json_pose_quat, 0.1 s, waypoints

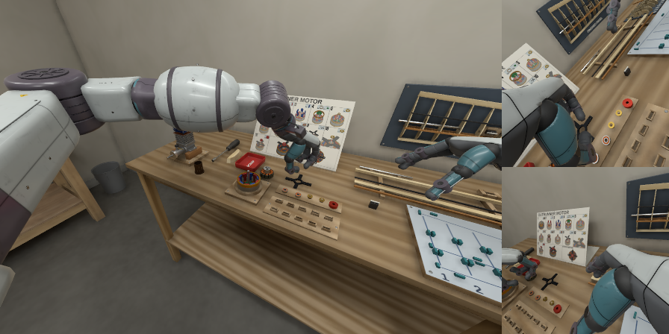R 773 -146 176, -18 65 -74, 97 26 -1, 119, tips 21 -14 152, 30 130 154, 6 130 155. L 762 135 109, 2 0 -100, -88 47 -2, 11, tips 24 -35 133, 26 -80 135, 8 -54 92. Base. Head 29 32. Camera 254 43 432, 74 40 -54, 48 -88 0
{"right": {"position": [0.773, -0.146, 0.176], "rotation": [0.290, -0.570, -0.737, -0.216], "gripper": 0.119, "thumb": [0.021, -0.014, 0.152], "index": [0.030, 0.130, 0.154], "middle": [0.006, 0.130, 0.155]}, "left": {"position": [0.762, 0.135, 0.109], "rotation": [0.007, -0.514, 0.858, -0.006], "gripper": 0.011, "thumb": [0.024, -0.035, 0.133], "index": [0.026, -0.080, 0.135], "middle": [0.008, -0.054, 0.092]}, "base": [0.000, 0.000, 0.000], "head": [0.498, 0.567]}

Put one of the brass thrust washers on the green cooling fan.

{"right": {"position": [0.773, -0.146, 0.177], "rotation": [0.285, -0.573, -0.737, -0.216]}, "left": {"position": [0.772, 0.100, 0.086], "rotation": [0.006, -0.527, 0.850, -0.010], "gripper": 0.013, "thumb": [0.024, -0.035, 0.132], "index": [0.026, -0.082, 0.135], "middle": [0.008, -0.054, 0.093]}, "head": [0.482, 0.567]}
